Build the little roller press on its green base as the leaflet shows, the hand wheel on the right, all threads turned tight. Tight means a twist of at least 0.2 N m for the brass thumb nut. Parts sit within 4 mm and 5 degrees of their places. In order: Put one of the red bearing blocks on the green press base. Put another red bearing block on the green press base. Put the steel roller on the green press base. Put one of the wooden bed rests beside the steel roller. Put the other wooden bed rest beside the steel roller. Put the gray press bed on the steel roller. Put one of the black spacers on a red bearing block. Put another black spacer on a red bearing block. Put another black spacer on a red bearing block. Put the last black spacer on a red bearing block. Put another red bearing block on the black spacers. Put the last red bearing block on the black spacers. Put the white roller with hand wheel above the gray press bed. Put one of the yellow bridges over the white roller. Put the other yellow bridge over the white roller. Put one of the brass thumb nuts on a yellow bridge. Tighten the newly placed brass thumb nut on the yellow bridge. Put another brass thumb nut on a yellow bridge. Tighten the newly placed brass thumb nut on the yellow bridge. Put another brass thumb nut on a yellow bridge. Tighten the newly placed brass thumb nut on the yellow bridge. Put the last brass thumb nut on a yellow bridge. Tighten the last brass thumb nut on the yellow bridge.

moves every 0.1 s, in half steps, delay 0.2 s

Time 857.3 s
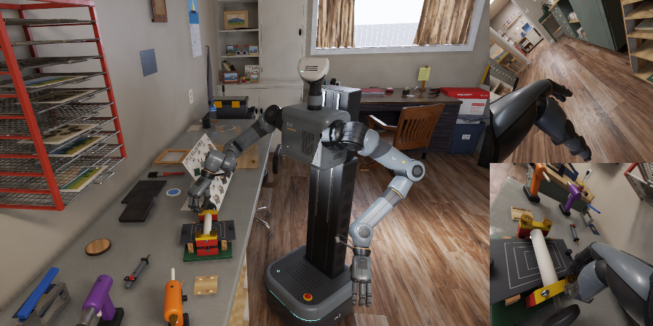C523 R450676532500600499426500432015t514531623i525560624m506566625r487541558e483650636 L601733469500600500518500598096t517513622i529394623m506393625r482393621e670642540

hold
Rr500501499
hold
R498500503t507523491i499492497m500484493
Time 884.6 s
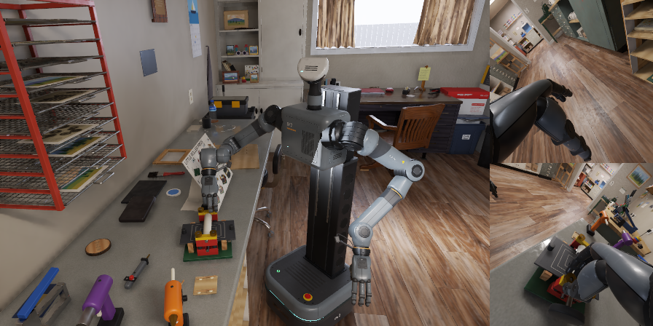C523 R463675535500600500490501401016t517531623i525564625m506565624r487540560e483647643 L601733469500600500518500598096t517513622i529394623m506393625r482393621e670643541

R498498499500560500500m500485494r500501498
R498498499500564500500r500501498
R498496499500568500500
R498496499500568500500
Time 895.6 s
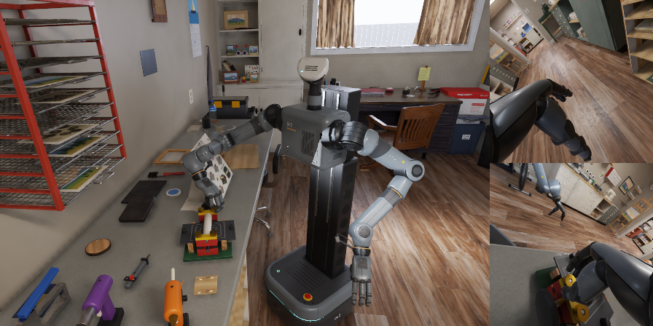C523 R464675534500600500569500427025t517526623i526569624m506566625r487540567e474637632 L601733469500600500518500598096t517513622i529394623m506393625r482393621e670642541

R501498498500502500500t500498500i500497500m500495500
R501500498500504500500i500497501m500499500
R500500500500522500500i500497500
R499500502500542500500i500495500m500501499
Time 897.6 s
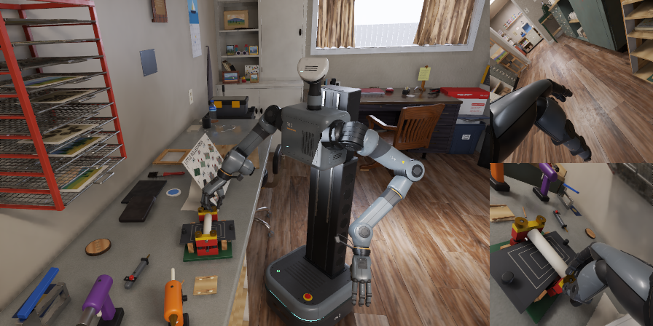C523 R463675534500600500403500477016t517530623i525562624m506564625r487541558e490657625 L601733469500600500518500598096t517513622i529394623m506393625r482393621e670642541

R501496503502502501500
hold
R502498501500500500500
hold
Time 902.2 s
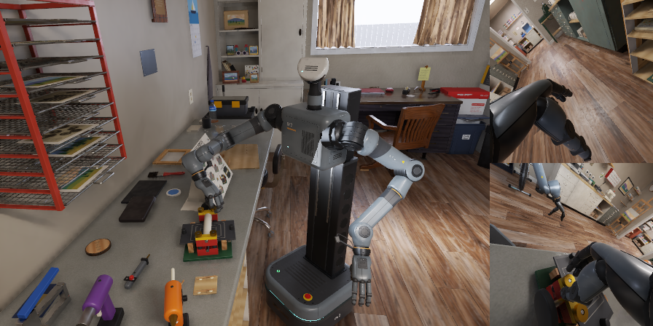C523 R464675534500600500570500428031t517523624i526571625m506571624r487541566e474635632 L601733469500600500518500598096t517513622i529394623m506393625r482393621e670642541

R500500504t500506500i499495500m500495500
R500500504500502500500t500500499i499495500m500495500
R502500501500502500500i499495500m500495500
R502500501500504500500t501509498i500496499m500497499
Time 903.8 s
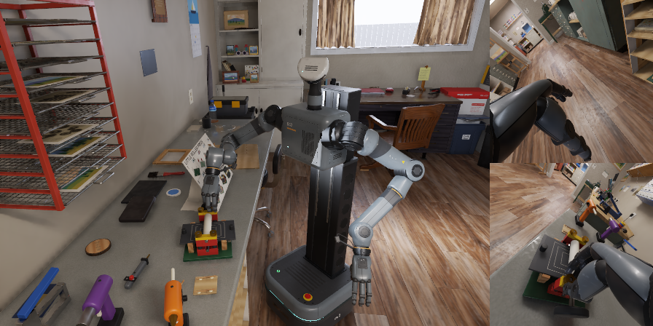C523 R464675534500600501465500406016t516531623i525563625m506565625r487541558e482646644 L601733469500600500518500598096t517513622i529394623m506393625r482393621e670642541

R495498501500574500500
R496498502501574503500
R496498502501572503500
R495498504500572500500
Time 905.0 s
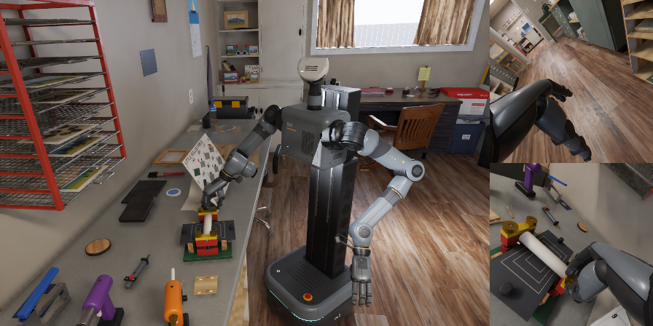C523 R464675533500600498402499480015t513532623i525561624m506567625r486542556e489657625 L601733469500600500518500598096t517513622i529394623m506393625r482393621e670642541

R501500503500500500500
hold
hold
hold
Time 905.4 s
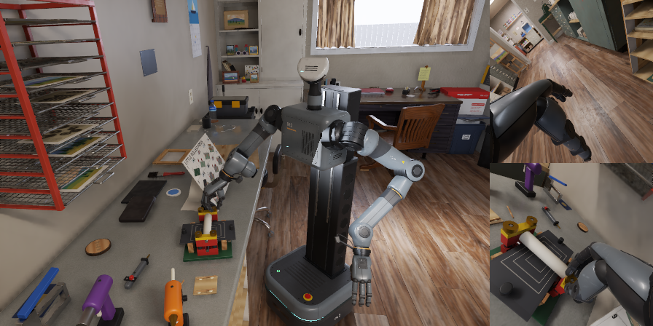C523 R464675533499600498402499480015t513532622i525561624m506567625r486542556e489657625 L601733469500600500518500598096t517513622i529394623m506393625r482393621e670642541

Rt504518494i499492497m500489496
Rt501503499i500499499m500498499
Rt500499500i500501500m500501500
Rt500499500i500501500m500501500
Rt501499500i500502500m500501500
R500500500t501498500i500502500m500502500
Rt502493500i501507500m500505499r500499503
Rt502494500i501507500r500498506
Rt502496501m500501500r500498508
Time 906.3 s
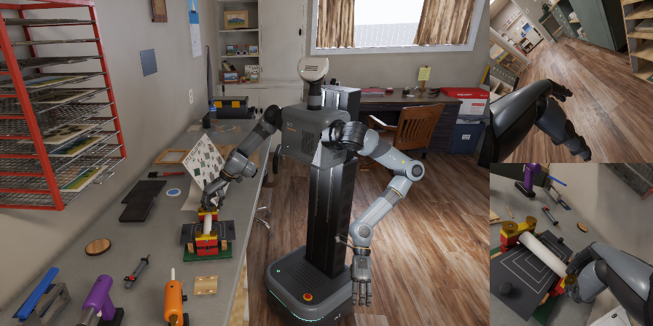C523 R464675533500600498402499480022t513528623i525565624m506570625r486542556e489657625 L601733469500600500518500598096t517513622i529394623m506393625r482393621e670642541

Rt502499500i500502500m500498500
Rt502500500m500497500r500500504
R498498503503500499500t501500500
R497496505504484500500r500500502
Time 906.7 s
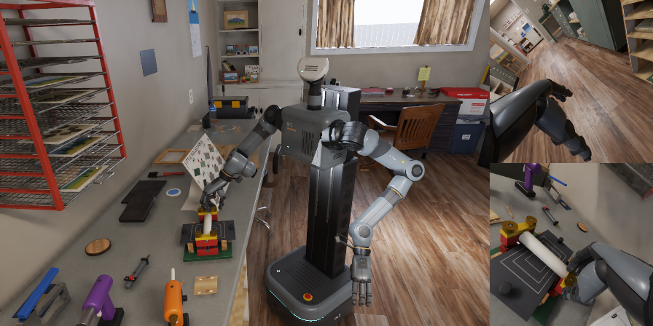C523 R464675533500600498402499480031t516523623i526571624m506572625r487540565e489657625 L601733469500600500518500598096t517513622i529394623m506393625r482393621e670642541

R498496503503444499500
R501500503501412498500
R501500503500400500500
R501500503500396500500
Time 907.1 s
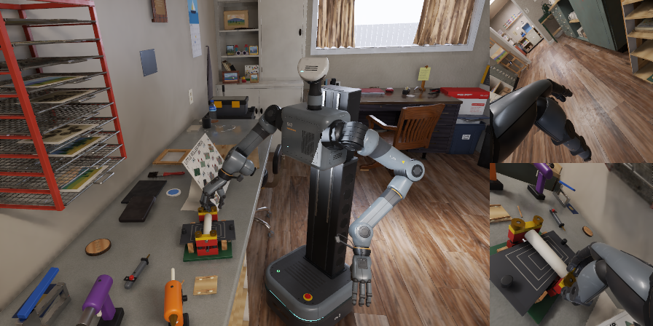C523 R464675534500600501411501454031t516523623i526571624m506571624r487540567e486654633 L601733469500600500518500598096t517513622i529394623m506393625r482393621e670642541

R502500501498396499500
R500498500497414498500
R497496501497454498500
R498498499498486499500
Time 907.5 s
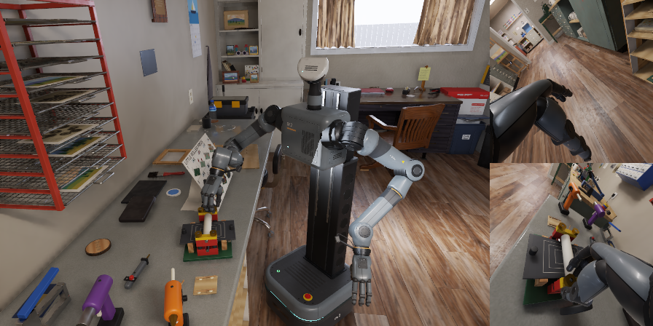C523 R464675534500600501468501405031t516523623i526571624m506571624r487540567e481645644 L601733469500600500518500598096t517513622i529394623m506393625r482393621e670642541

R500498500
hold
R500500500t500503500i500497500m500496500
R500504500500502500500t500504500i500496500m500495500
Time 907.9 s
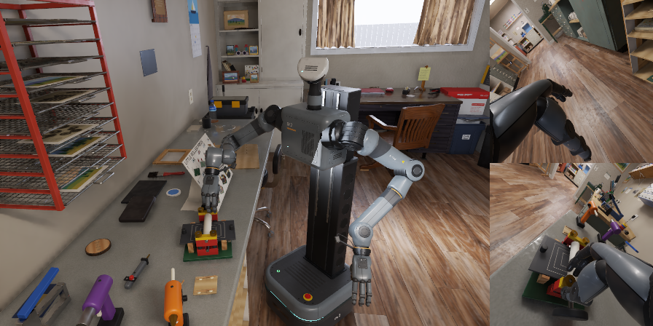C523 R464674534500600501481501402031t516523623i526571624m506571624r487540567e481644644 L601733469500600500518500598096t517513622i529394623m506393625r482393621e670642541

R500504500500504500500m500495500
R500502500500504500500t500503500i500496500m500495500
Rt500499500i500496500m500495500
R500500500500502500500m500498500
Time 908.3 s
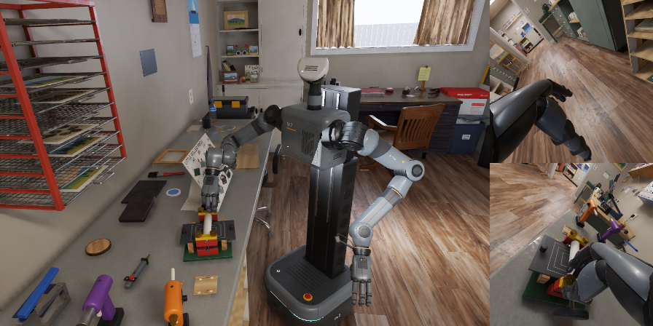C523 R464675534500600500479500402024t517526623i525567624m506566624r487540567e481644644 L601733469500600500518500598096t517513622i529394623m506393625r482393621e670642541

Ri500496500m500500499
R500500500500502500500i500496500
R500500500500512500500m500501500
R500500500500532500500t501509498i500497499m500495499r500500499
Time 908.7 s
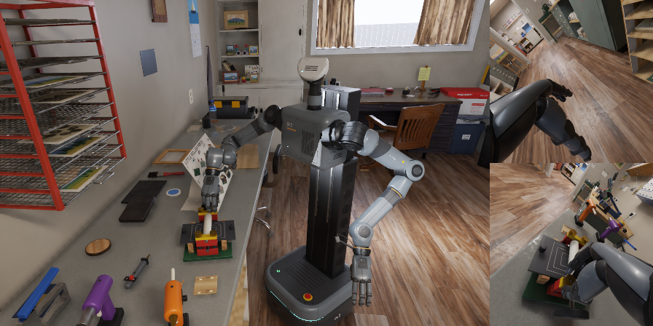C523 R464675534500600500477500403022t516525623i525563624m506564624r487540567e481645644 L601733469500600500518500598096t517513622i529394623m506393625r482393621e670642541

R500500500500548500500t502520495i499493497m500491497r500500497
R500500500500554500500m500490496
R499500502502554501500t503520494i499492497m500489496r500500497
R497500501502554501500t504523492i499491497m500487495r500500497
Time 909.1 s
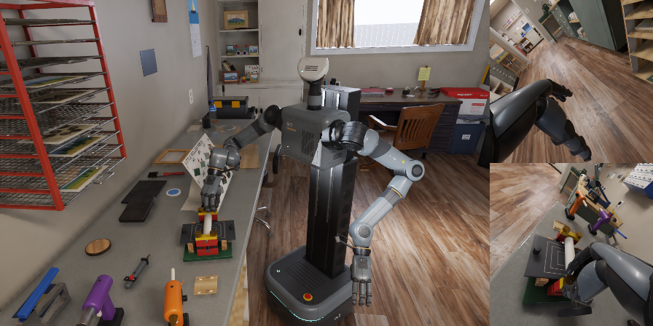C523 R464675534501600500452500412017t516529623i525560624m506564624r487540565e484649642 L601733469500600500517500598096t517513622i529394623m506393625r482393621e670642541

R497500501500556500500t506525491i499490497m500485494r500500497
R496498502499556502500t507528489i499489496m500484493r500500497
R496498502502550501500r500500497
R496498502502536501500
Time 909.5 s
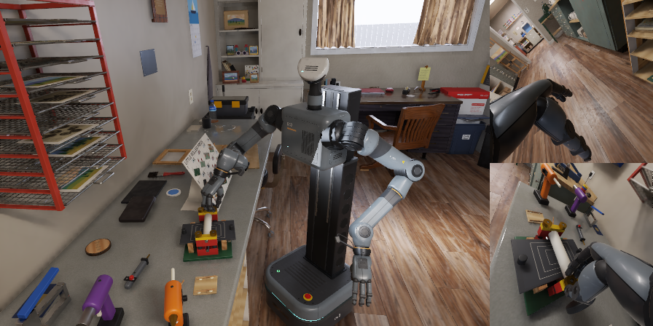C523 R464675533500600500418500443016t510530622i525559623m506565625r487540561e487654634 L601733469500600500517500598096t517513622i529394623m506393625r482393621e670642541

R499500502500494500500r500501498
hold
hold
Rr500501499
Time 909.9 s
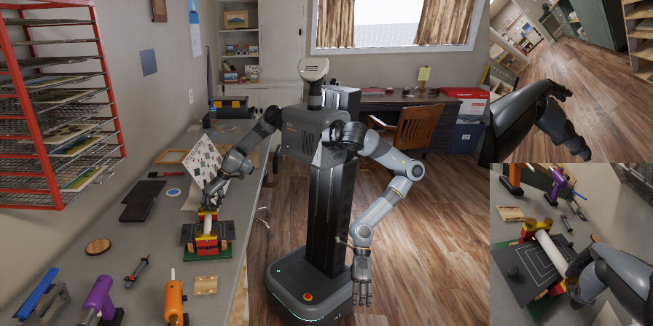C523 R464675533500600500414500448015t509530622i525558623m506565625r487541558e488655633 L601733469500600500518500598096t517513622i529394623m506393625r482393621e670642541

hold
R499500502500502500500
R499500502500522500500
R499500502500542500500
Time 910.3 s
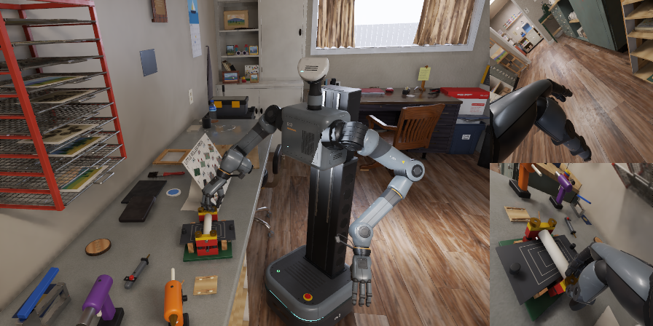C523 R464675533500600500415500448015t509530622i525558623m506565625r487542557e488655633 L601733469500600500518500598096t517513622i529394623m506393625r482393621e670642541

R499500502501550498500 L502500501
R500500500500490500500 L500500500
hold
hold
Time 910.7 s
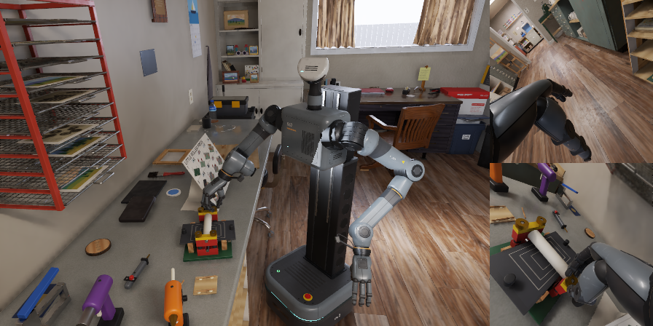C523 R464675533500600500405500469014t507531621i524557623m506566625r487542557e489657628 L601733469500600500517500598096t517513622i529394623m506393625r482393621e670642541

hold
L500500500
Rt508519494i499493497m500488495r500501499
Rt502506499i500498499m500496499r500500499
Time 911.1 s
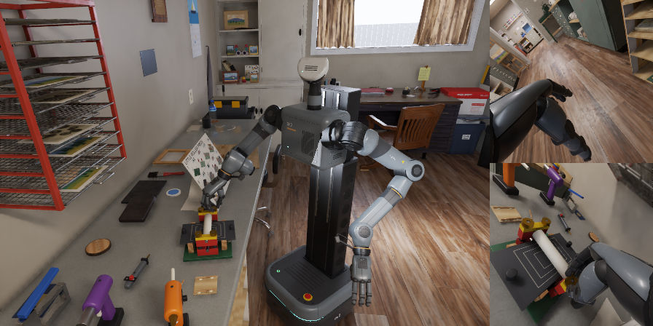C523 R464675533499600500409499458015t509530622i525558623m506566625r487542557e489657630 L601733469500600500518500598096t517513622i529394623m506393625r482393621e670643541

Rt500499500i500501500m500501500r500499500
Rt500499500m500501500r500499501
Rt501499500i500502500m500502500
Rt501498500i500503500m500502500
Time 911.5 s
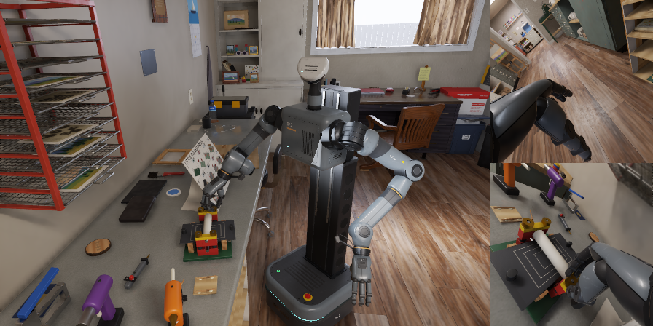C523 R464675533500600500409499458018t508528622i525559623m506567625r487542557e489657630 L601733469500600500518500598096t517513622i529394623m506393625r482393621e670643541

Rt503495500i501508500m500505499r500500502
Rt506494501i501510501r500499505
Rt506497501i501510501m500501499r500499505
Rt505499501i500504501m500499500r500499506
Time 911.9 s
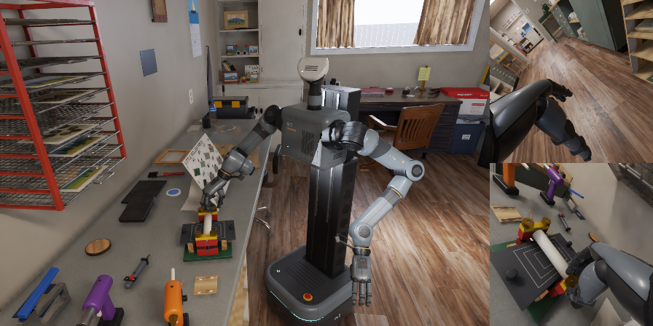C523 R464675533500600500409500458031t512523622i525568624m506572624r487541561e489657630 L601733469500600500518500598096t517513622i529394623m506393625r482393621e670643541

R501500503
R496500507r500500503
R495498509501492498500t501500500r500500502
R497498505501460498500
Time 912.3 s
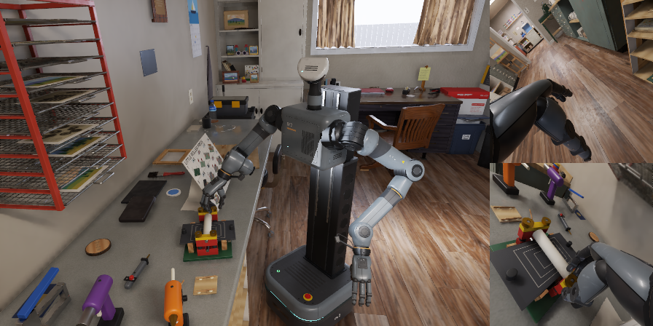C523 R464675534500600500410500457032t516523623i526571624m506571624r487540566e489657630 L601733469500600500518500598096t517513622i529394623m506393625r482393621e670643541

R498500503500430500500
R501500503500418500500e476464558
R499500502500416500500
R500500500498416499500
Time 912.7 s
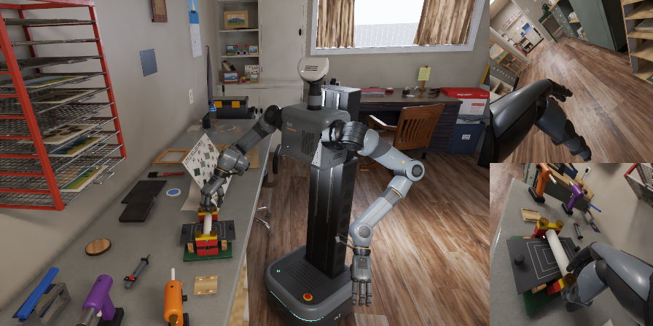C523 R463675534500600501436501423032t516523623i526571624m506571624r487540567e486652640 L601733469500600500518500598096t517513622i529394623m506393625r482393621e670642541

R500498500498424499500
R498496499497456501500
R498498499498486499500
hold
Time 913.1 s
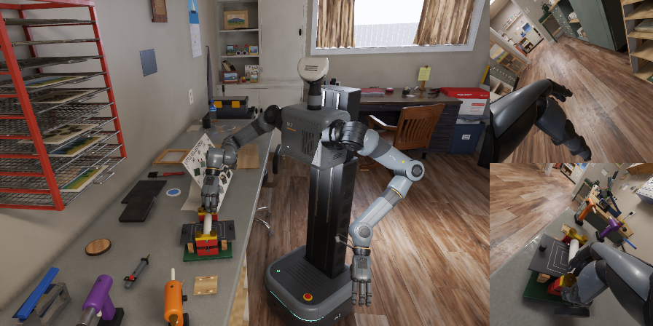C523 R463675534500600500482500402032t516523623i526571624m506571624r487540567e481644645 L601733469500600500518500598096t517513622i529394623m506393625r482393621e670642541

hold
Rt501502500i500497500m500497500
R500500500500502500500t501504500i500496500m500495500
Ri500496500
R502500501500502500500t500503500i500496500m500495500
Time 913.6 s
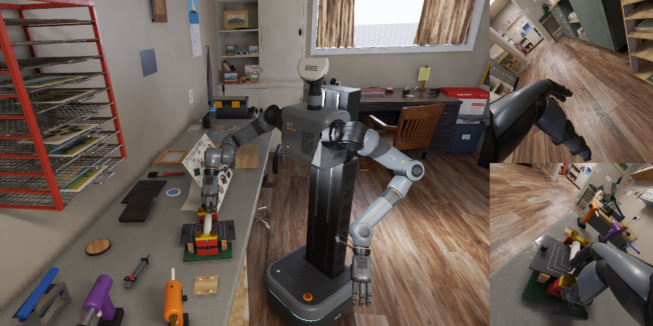C523 R463675534500600500482500402026t517525623i525568624m506568624r487540567e481644645 L601733469500600500518500598096t517513622i529394623m506393625r482393621e670643541

Rt500503500i500496500m500495500
R500500500500502500500i500495500m500495500
R500500500500504500500t500503500i500501500m500501500
R500500500500506500500t501510498i500495499m500495498r500500499
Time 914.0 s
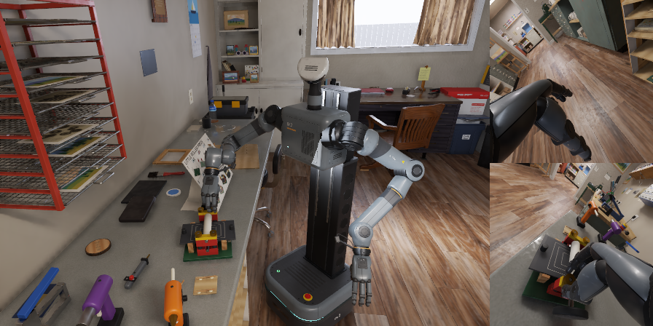C523 R463675534500600500481500402021t517527623i525565625m506564625r487540567e481644645 L601733469500600500518500598096t517513622i529394623m506393625r482393621e670643541

R500500500500524500500t502522493i499489496m500489495r500500497
R500500500500544500500t503530488i499484494m500484493
R500500500500554500500t504529488r500500497
R498498499500556500500t505523492i499488496m500487495r500500497
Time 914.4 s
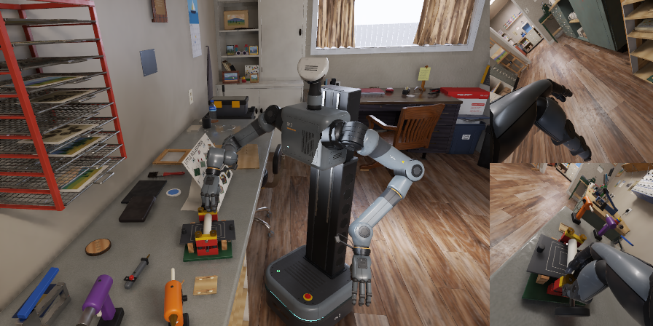C523 R464675534501600500463500407018t515529623i525563624m506564624r487540564e483647644 L601733469500600500518500598096t517513622i529394623m506393625r482393621e670643541

R497498501500556500500t506522493i499490497r500500497
R496498502502554501500t505524491i499490497m500484493r500500497
R496500502502554501500t506527489i499489496m500482492r500500497
R495500504502554501500t507529488m500480491
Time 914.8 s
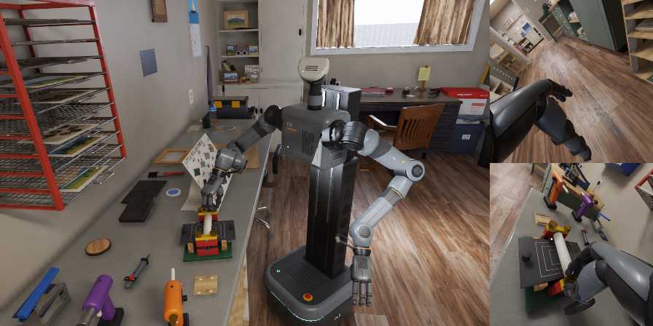C523 R464675533501600500426500433016t514530623i525559623m506566625r487540560e486653638 L601733469500600500517500598096t517513622i529394623m506393625r482393621e670642541

R494498506502542501500i499491497r500501498
R499500502500492500500t510529489r500501498 B500500500
hold
hold
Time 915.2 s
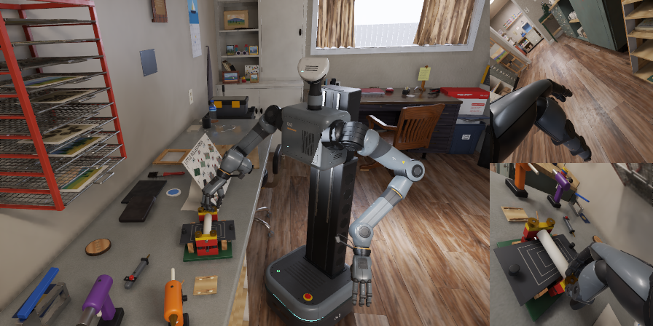C523 R464675533500600500416500445016t512530623i525559623m506566625r487541558e488655634 L601733469500600500517500598096t517513622i529394623m506393625r482393621e670642541

Rt510529488i499490496r500501499
hold
hold
R500500500500506500500
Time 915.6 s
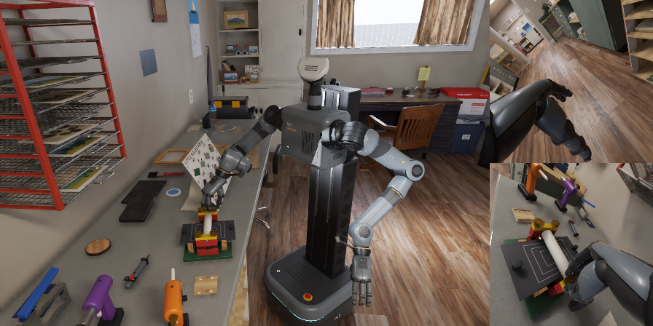C523 R464675533500600500419500442016t514530623i525559624m506566625r487542556e488655635 L601733469500600500517500598096t517513622i529394623m506393625r482393621e670643541

R500500500500514500500
R500500500500518500500
R500500500500516500500t512529488m500479490r500501500
R500500500500510500500
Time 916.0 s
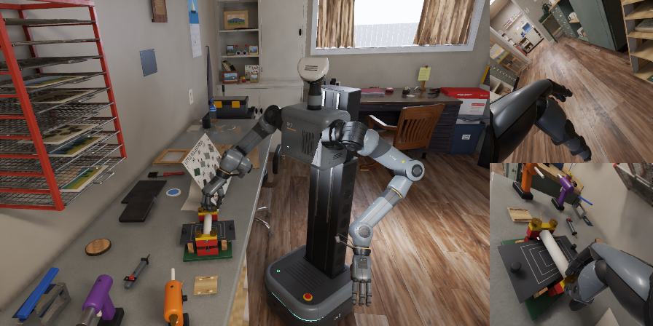C523 R464675533500600499414500448016t513530623i525559623m506566625r486542556e488656633 L601733469500600500517500598096t517513622i529394623m506393625r482393621e670643541

hold
Rt501523490m500478489
R500498504
R501498503500500500500
Rt499523491i499494498
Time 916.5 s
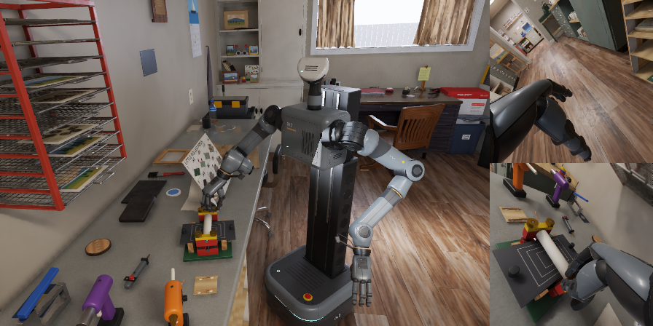C523 R464675533500600499413500452010t523535622i524557623m506565625r486543556e488656631 L601733469500600500517500598096t517513622i529394623m506393625r482393621e670643541

hold
R501500503
Rt498519492i500495498m500481491
Rt499508497i500498499m500492497
R500500504501504498500t501500500i500501500m500500501
R499498506501502498500t500499500i500501500m500501500
Rt500498500i500501500m500501500
R498500503t500498500i500502500m500501499
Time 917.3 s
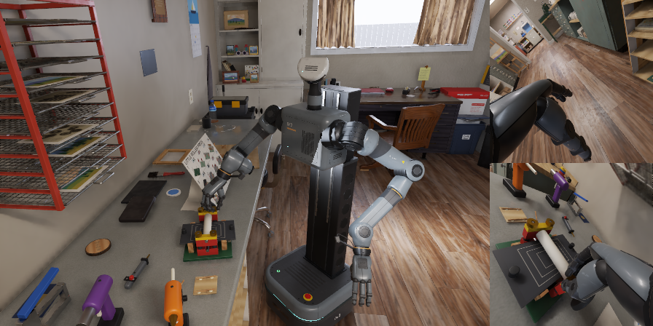C523 R464675533500600499412500453013t522533622i525558623m506567626r486543556e489656631 L601733469500600500517500598096t517513622i529394623m506393625r482393621e670642541

Rt500495500i500505500m500503499
Rt497488501i501514501m500509499r500499504
Rt496485501i502520500m500511499r500499505
R500478500t496488501i501516501m500507500r500499505
